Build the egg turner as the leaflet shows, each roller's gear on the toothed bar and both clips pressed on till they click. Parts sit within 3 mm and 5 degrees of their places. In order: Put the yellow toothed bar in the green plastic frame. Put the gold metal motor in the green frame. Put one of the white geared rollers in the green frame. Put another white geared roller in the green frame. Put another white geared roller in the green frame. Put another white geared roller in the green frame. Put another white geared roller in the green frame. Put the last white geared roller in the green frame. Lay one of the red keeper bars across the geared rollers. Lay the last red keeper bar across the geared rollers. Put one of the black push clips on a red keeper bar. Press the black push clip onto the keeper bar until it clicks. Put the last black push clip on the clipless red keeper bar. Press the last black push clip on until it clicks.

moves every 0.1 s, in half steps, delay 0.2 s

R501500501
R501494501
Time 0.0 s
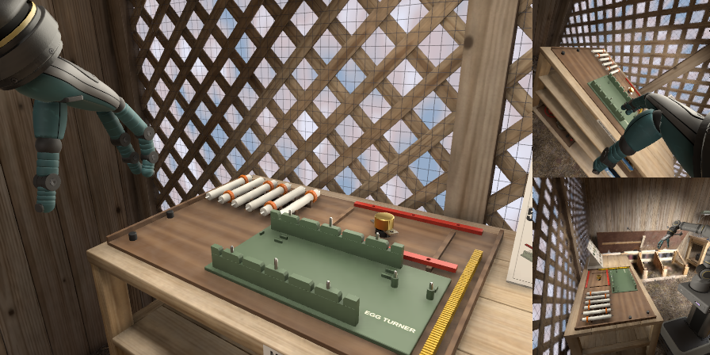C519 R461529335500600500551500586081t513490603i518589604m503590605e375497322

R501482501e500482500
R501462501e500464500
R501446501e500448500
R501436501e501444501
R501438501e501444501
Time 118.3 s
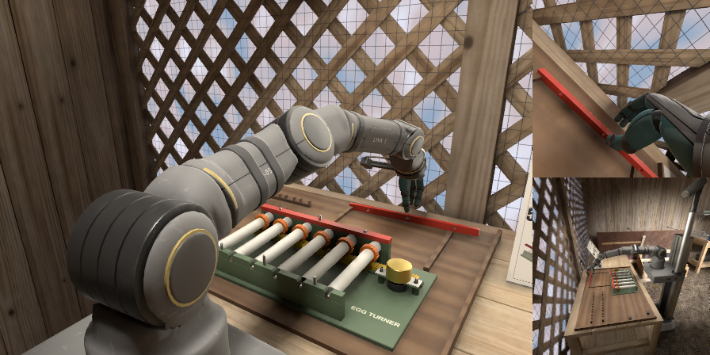C519 R579594462504600505562493578024t512521604i518557605m504558605e509536383

hold
R501512501501502499500
R503526503
R501534501
R503532500
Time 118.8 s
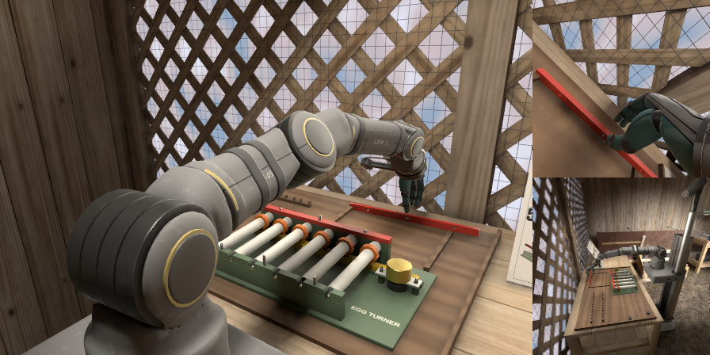C519 R580595462504600506562493578024t512521604i518557605m504558605e509537382

R501524499
R501518499
hold
hold
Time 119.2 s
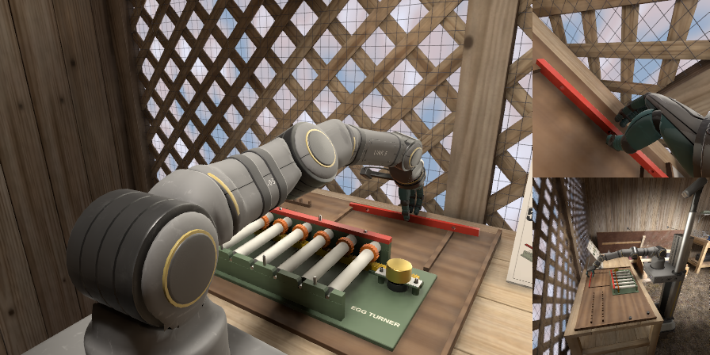C519 R580601463505600506563493577024t512521604i518557605m504558605e510541382

hold
Rt500503500i500498500m500497500
Rt500505500i500495500m500495500
hold
Rt500504500i500495500m500495500
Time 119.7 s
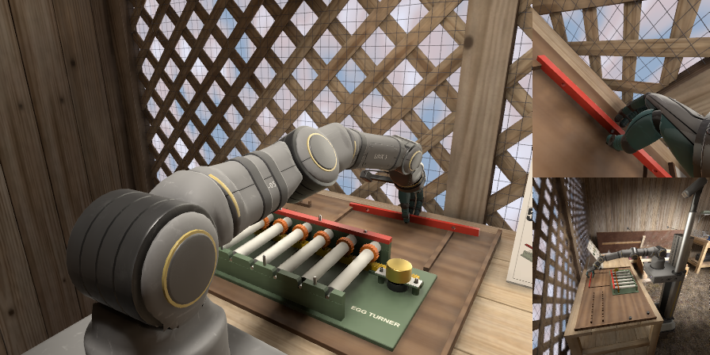C519 R580602463505600506563492577023t512521604i518557605m504557605e510542382

Rt500504500i500495500m500495500
Ri500495500m500495500
Rt500504500i500495500m500495500
Rt500504500i500495500m500495500
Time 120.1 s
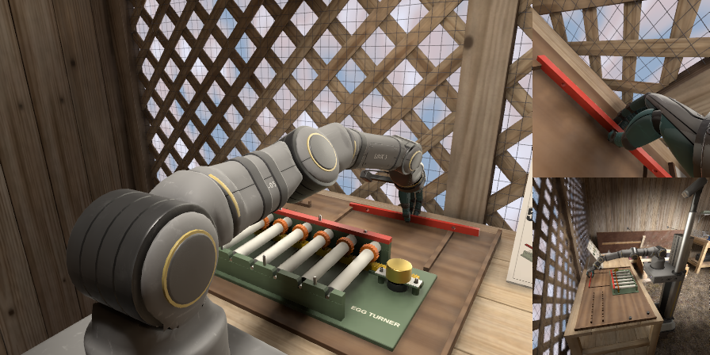C519 R580602463505600506563492577011t513527604i518551605m504551605e510542382

Rt500499500i500494500m499500500
Rt500503499i500498499m500499499
Rt501508497i500496497m500498498
Ri500497498
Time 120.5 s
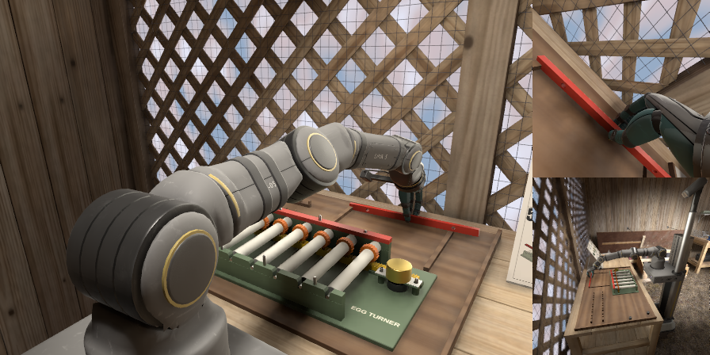C519 R580602463505600506563492577006t513528605i518547606m504547606e510542382

Rt500508498i500496498m500497499
R500498500
hold
hold
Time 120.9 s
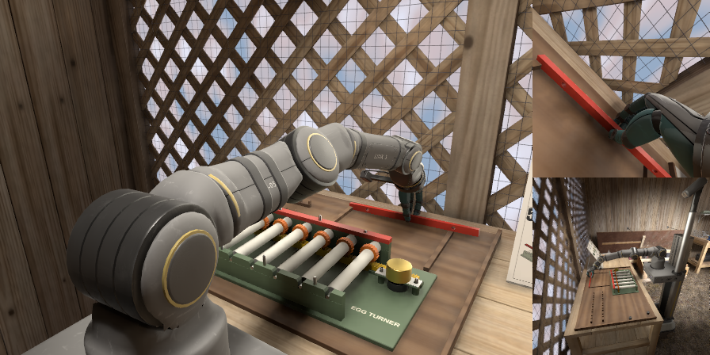C519 R580602463505600506563492577005t513529604i518547605m503547605e510542382

hold
R501488499
R499478499
R491472495
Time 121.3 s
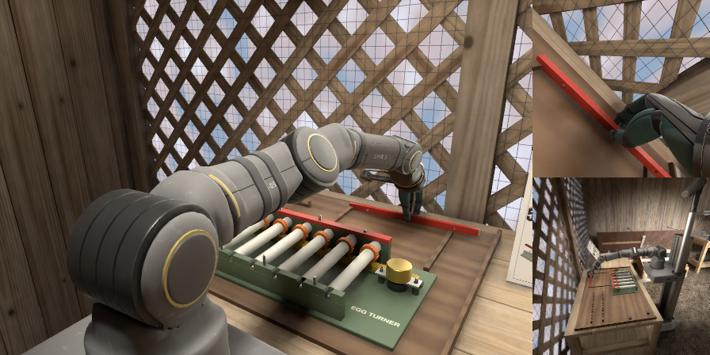C519 R580602463505600506563492577005t513529604i518546605m503547605e510543382

R480474489
R464482480500498500500
R450490471
R441498469499496501500
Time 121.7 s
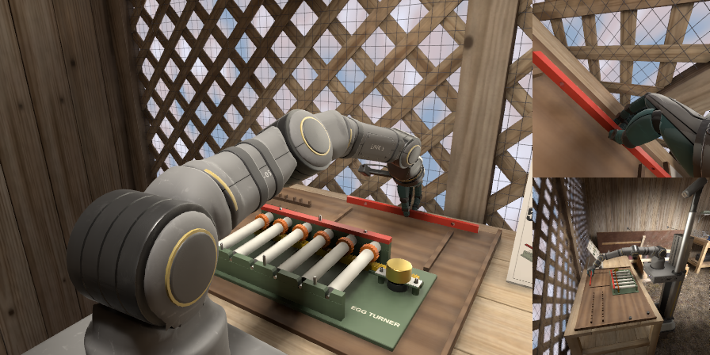C519 R578598462505600506563492577005t513529604i518546605m503547605e508537383

R444500471
R460506478
R476508485
hold
